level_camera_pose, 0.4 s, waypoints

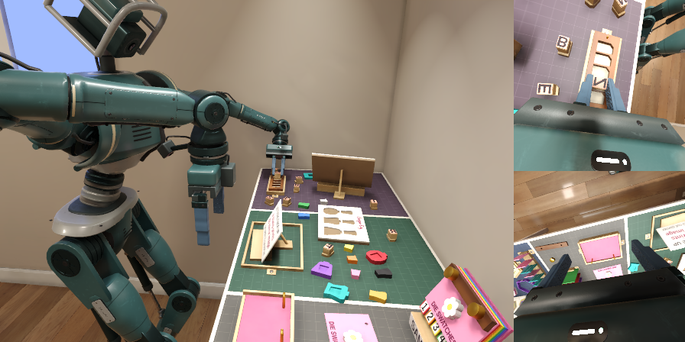R -83 313 578, 0 100 0, 11 0 99, 110. L 89 513 1372, -8 79 -61, -99 -2 11, 24. Base. Camera 1364, 0 34 94, 100 0 0
R479578395500600500511500599110 L522628593492579439401498511024 B500500500

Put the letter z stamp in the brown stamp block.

L522628593492579439401498511039
